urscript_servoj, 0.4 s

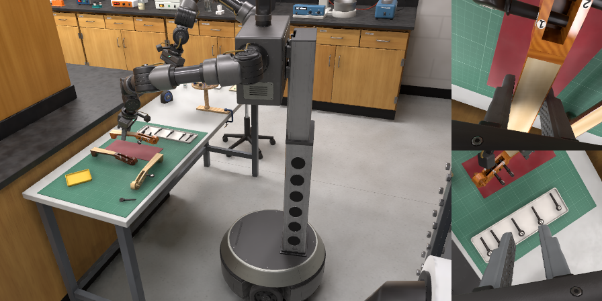R joints 126 10 -119 120 -50 -5 -44, 508 -48 1107, 38 19 -90, 83 -51 24, 27. L joints 85 8 -113 63 -49 -8 -36, 688 94 871, 35 -11 -93, 6 99 -9, 27. Torso joints 793. Base. Camera -165 1629 1759, 20 -84 -51, -98 -21 -4
servoj([2.1921, 0.1818, -2.0808, 2.0922, -0.8738, -0.0844, -0.7635]) # right
rq_move(192) # right
servoj([1.4756, 0.1450, -1.9783, 1.0948, -0.8615, -0.1407, -0.6268]) # left
rq_move(192) # left
set_torso([0.793])
set_base([0.000, 0.000, 0.0000])

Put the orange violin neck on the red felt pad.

servoj([2.1915, 0.1823, -2.0806, 2.0921, -0.8727, -0.0838, -0.7634]) # right
servoj([1.4198, 0.0580, -2.0636, 0.8808, -0.8006, -0.0484, -0.8212]) # left
rq_move(255) # left
